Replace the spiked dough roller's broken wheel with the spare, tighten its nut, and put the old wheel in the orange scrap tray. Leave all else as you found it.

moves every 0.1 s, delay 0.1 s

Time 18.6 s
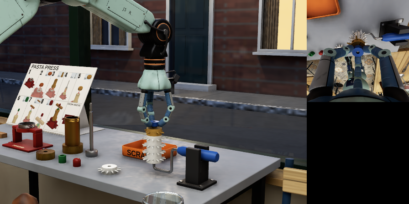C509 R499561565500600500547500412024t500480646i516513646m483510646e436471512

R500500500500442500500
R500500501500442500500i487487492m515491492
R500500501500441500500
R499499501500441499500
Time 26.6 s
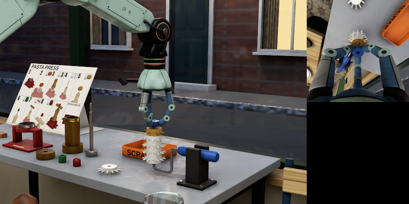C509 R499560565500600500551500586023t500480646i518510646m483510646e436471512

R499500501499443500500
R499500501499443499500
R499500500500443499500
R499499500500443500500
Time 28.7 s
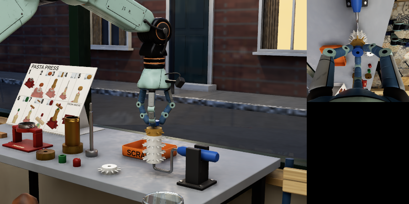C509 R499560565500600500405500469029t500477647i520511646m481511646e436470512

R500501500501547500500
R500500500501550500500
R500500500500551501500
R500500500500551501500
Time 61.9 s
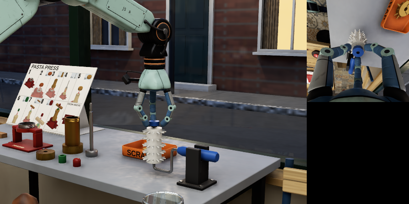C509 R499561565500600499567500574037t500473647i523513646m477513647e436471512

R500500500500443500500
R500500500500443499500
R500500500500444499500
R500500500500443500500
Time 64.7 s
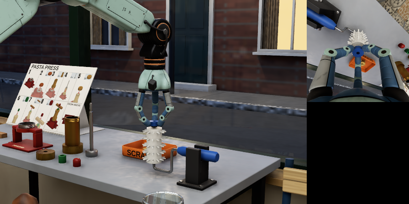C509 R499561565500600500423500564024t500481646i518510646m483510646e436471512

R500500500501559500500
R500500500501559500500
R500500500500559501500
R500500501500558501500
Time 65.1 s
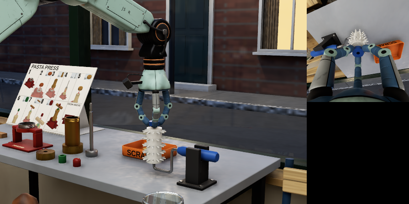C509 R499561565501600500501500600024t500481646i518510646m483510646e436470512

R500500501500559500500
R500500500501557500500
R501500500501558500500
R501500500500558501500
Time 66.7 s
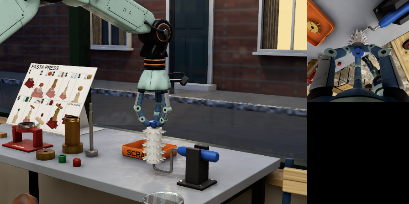C509 R499561565499600500463500407023t500481646i517510646m483510646e436471512

R500500500500512500500
hold
hold
R500500500500498500500t500510496i488494494m511492495
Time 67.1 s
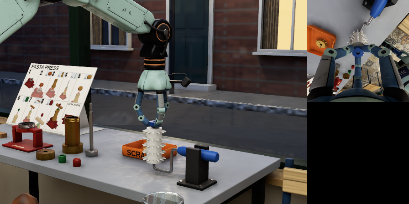C509 R499561565500600500437500422023t500481646i517510646m483510646e436471512

R500500500500494500500t500503499i496498499m504497499
R500500500500486500500t500499500i501500500m499501500
R500500500500475500500t500497500i503501500m498502500
R500500500500460500500t500495500i505502500m496503500
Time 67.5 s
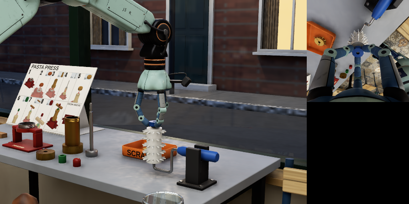C509 R499561565500600500446500416026t500479647i518511646m481510647e436471512

R500500500500449499500t500494500i505502500m496503500
R500500500500444499500i504502500
R500500500500443500500t500498500i502501500
R500500500500442500500
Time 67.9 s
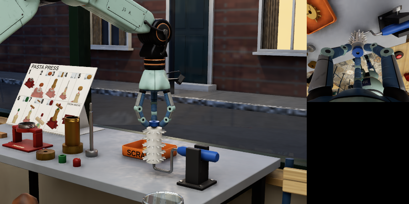C509 R499561565500600500524500403037t500473647i523513646m477513647e436471512

R500500500500444500500
R500500500500443500500
R500500500500443499500
R500500500500443499500
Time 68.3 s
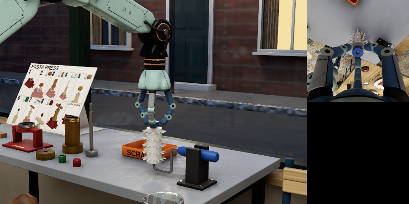C509 R499561565499600500584500446038t500473647i523513646m477513647e436471512

R500500500499442500500
R500500500499443500500
R500500500500442500500
R500500500500443500500
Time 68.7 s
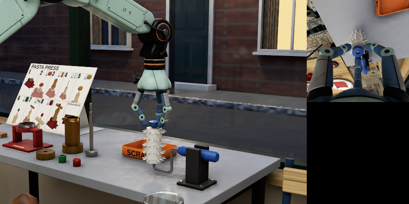C509 R499561565500600499592500539038t500473647i523513646m477513647e436471512

R500500500500443500500
R500500500500442499500
R500500500500442499500
R500500500500443500500
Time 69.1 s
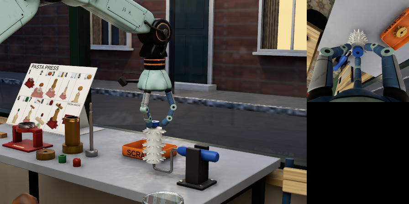C509 R499561565501600500530500595038t500473647i523513646m477513647e436471512

R500500500499443500500
R500500500499443499500
R500500500500442499500
R500500500500443500500
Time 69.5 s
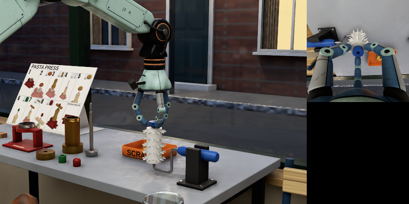C509 R499561565501600500457500590038t500473647i523513646m477513647e436471512

R500500500500443500500
R500500500500442499500
R500500500500443499500
R500500500499442499500
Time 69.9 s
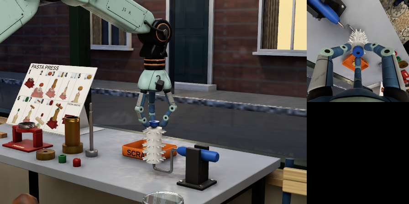C509 R499561565500600501401500515038t500473647i523513646m477513647e436471512

R500500500499447500500
R500500500500467500500
hold
hold
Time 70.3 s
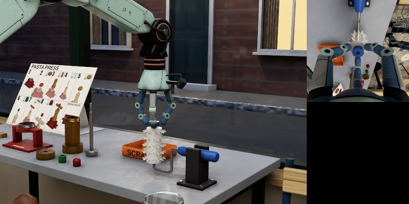C509 R499561565500600500410500456038t500473647i523513646m477513647e436471512

R500500500500500500500
hold
Rt500505500i496498500m505497500
R500500500500502500500
R500500500500503500500t500505500i496498500
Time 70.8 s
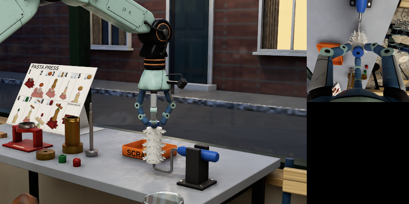C509 R499561565500600500411500454036t500474647i523513646m477513647e436471512

R500500500500503500500t500505500i496498500m505497500
R500500500500504500500t500505500i496498500m501500500
R500500500500508500500t500503500i496498500
R500500500500515500500t500503498i496498498m506496497
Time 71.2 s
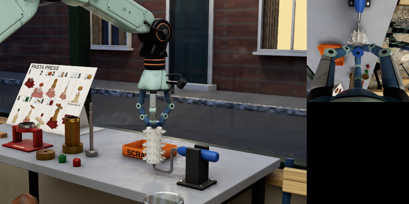C509 R499561565500600500409500459027t500479647i519511647m481511647e436471512

R499500500500532500500t500508496i490495495m512492494
R499500500500549501500t500509495i488494493m514491493
R500500500500557501500t500510496i488494494
R500500500500559500500t500511495i486494493m514491493
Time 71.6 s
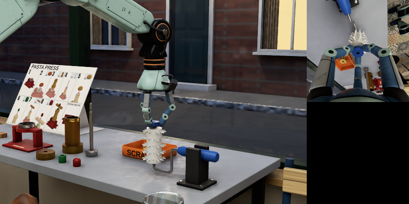C509 R499561565500600500400500504024t500480647i518510646m483510646e436471512

R500500500500558500500t500512495i485493493m515490492
R500500500501558500500t500513494i484492492m516489491
R500499500501558501500
R500499500500558501500
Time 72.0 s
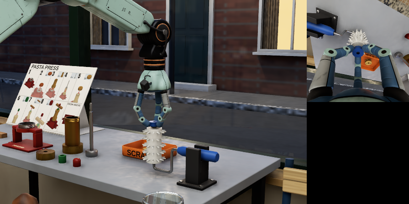C509 R499561565501600500439500579024t500481646i518510646m483510646e436471512

R500500500500558501500
R500500500500559500500
R500499500500559500500
R500500500500558500500
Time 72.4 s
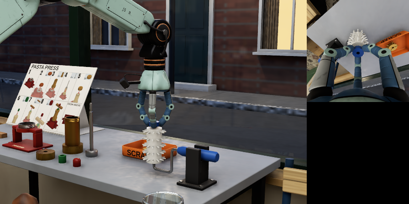C509 R499561565500600499533500594024t500481646i518510646m483510646e436471512

R500500500501558501500
R500499500501558501500
R500500500500558500500
R500500500500559500500
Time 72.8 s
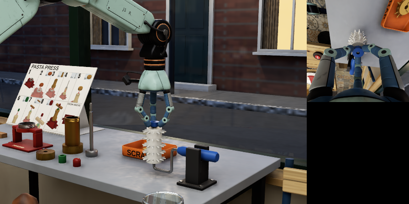C509 R499561565500600500589500546024t500480646i518510646m483510646e436471512

R500499500501559500500
R501500500501558500500
R501500500500557501500
R500500500500559501500
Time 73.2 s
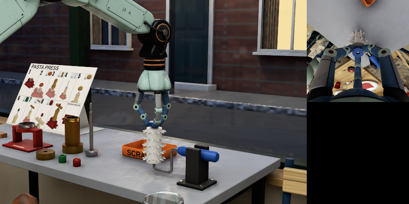C509 R499561565500600500587500450024t500480646i518510646m483510646e437471513

R500500500500558500500
R500499500500558500500
R500500500500558500500
R501500500500558500500
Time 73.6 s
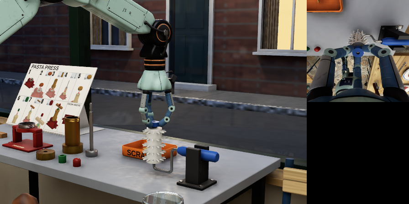C509 R499561565499600500518500402024t500480646i518510646m483510646e436471512

R500499500500559500500
R500500500500555500500
R500500500500534500500
R500499500500512500500
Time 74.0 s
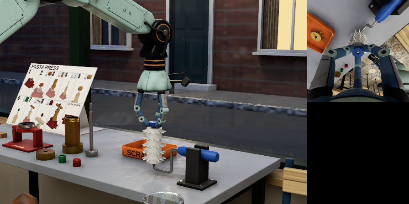C509 R499561565500600500446500416024t500481646i518510646m483510646e436471512

hold
Rt500509496i489495495m511492495
hold
hold
R500500500500498500500t500505498i494497497m506496497
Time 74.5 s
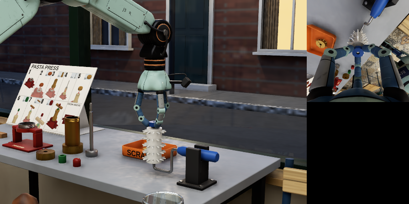C509 R499561565500600500437500422024t500480646i518510646m482510647e436471512

R500500500500495500500t500501500i500499500m501500500
R500500500500486500500t500498500i502501500m499501500
R500500500500475500500t500496500i504502500m497502500
R500500500500461500500t500494500i505502500m495503500
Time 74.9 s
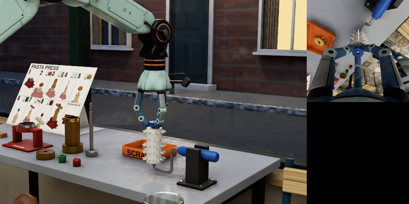C509 R499561565500600500446500416027t500479647i519511647m481510647e436471512

R500500499500450499500i505502500m495503499
R500500499500445499500i502501500m497502499
R500500500500443500500m499501500
R500500501500443500500
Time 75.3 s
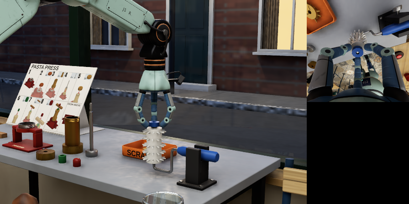C509 R499561565500600500523500403038t500473647i523513646m476513646e436471512

R500500500500443500500
R500500500500443499500
R500500500500443499500
R500500500499443500500
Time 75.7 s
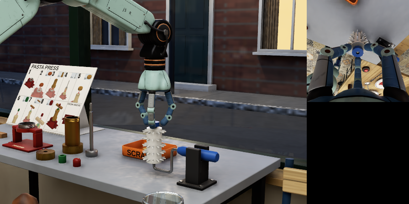C509 R499561565500600500583500444038t500473647i523513646m476514647e436471512

R500500500499443500500
R500500500500443500500
R500500500500448500500
R500500500500467500500
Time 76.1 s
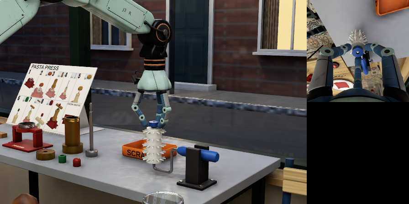C509 R499561565500600500593500536038t500473647i523513646m476514647e436471512

R500500500500488500500
R500500500500498500500
hold
Rt500505500i496498500m505497500
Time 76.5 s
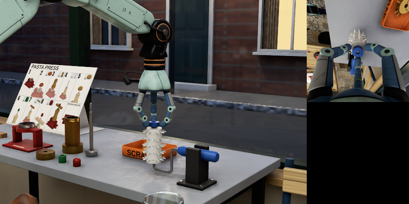C509 R499561565500600500585500553038t500473647i523513646m476514647e436471512

R500500500500502500500
R500500500500503500500t500505500i496498500m505497500
R500500500500503500500t500505500i496498500m505497500
R500500500500504500500t500503500i496498500m505497500
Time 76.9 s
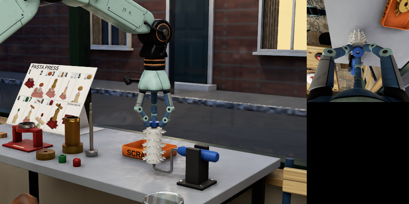C509 R499561565500600500586500551028t500478647i520511646m481511647e436471512

R500500500500508500500t500500499i496498500m503499499
R500500500500514500500t500506497i494497497m507496496
R500501500500529500500t500515493i483491490m518489489
R500500500500544500500t500523488i473486482m526483481
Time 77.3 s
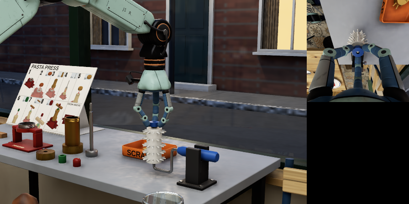C509 R499561565500600500594500535025t500479646i518510647m483511647e436471512

R500500500500551500500t500524487i472485481m528482480
R500500500501551500500
R500499500501552500500t500523488
R500499500500551501500m527482481
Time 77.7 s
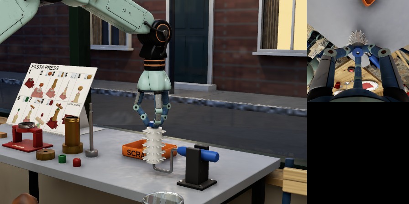C509 R499561565500600500588500453022t500481646i517509646m484510646e436471512

R500499500500546501500
R500499500500539500500
R501499500500535500500
R501499500500531500500i471488482m525481481
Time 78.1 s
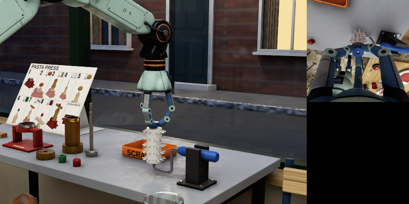C509 R499561565499600500544500410023t500481646i519507646m486512646e437471512

R501499500500529500500
R501499501500527499500i470490482m523479482
R501499500500525499500
R501499500500524500500i469491482m521476482
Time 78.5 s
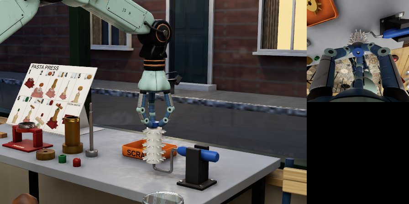C509 R499561565500600500510500400023t500481646i519506646m487514646e436471513

R501499500500523501500i469494482m521474481
R500499500500522500500i469496483m520471481
R500499500500514500500i469498483m519469481
Ri468501483m518467480
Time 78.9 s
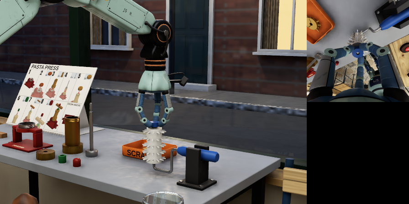C509 R499561565500600500478500402023t500481646i519502645m489517645e437471512

Rt501522488i468502483m517466480
Rt501522488i468503484m516465480
R499499500t501523488i468504484m516464480
Rt501523488m515463479
Rt501512495i483498493m511480491
R499498500t500501500i501497500m501500500
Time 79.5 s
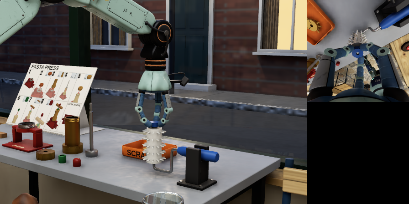C509 R499561565499600500478500403022t500480646i516508645m488516646e437471512

Rt500499499i503498500m498502500
R500497501t500497499i504499499m496503500
R500490500t500490499i509503499m488503500
R500480500t500476500i520514500m475510500
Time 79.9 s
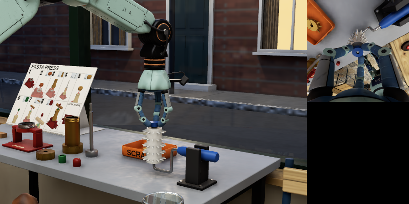C509 R499560565499600500477500403029t500477646i521506646m486519646e436471512

R500471500t500468501i527520501m468510501
R500464500t500464500i531523501m465513500
R500465500t500463500i532522500m465515500
R500471500t500473499i525517499m473513499
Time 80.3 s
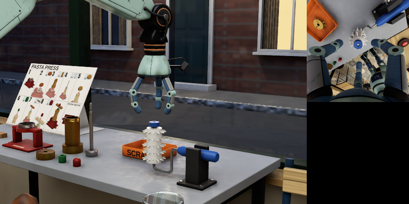C509 R499549565500600500476500403089t500445647i546524647m456528647e435468511

R500481500
R500492500t500494499
R500499500500500500500t500498500i502501500
hold
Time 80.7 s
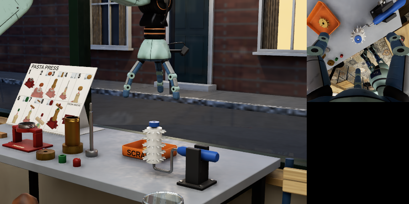C509 R499540565499600500476500403142t500418646i570541646m430541646e434466510

hold
Rt500501500
hold
hold
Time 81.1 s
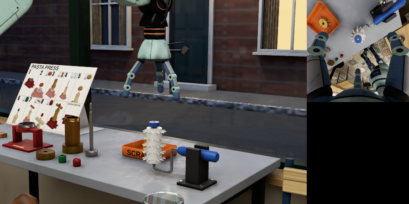C509 R499540565500600500476500403142t500418646i571541646m429541646e434466510

hold
hold
hold
hold
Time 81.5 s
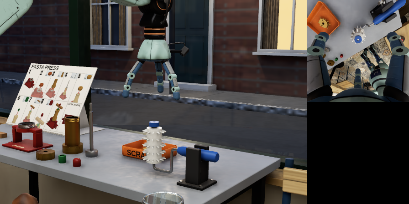C509 R499540565500600500476500403142t500418646i571541646m429541646e434466510

done
